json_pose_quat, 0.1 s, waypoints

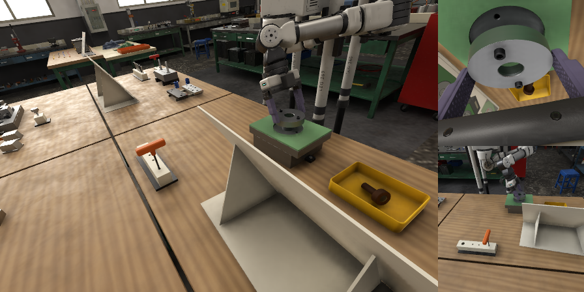R 527 252 125, 10 44 -89, -97 23 0, 90. Base. Camera 1045 574 429, -49 -66 -56, -75 65 -11
{"arm": {"position": [0.527, 0.252, 0.125], "rotation": [0.181, -0.605, 0.762, 0.146], "gripper": 0.090}, "base": [0.000, 0.000, 0.000]}

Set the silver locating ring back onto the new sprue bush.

{"arm": {"position": [0.526, 0.250, 0.117], "rotation": [0.182, -0.604, 0.762, 0.146], "gripper": 0.080}}
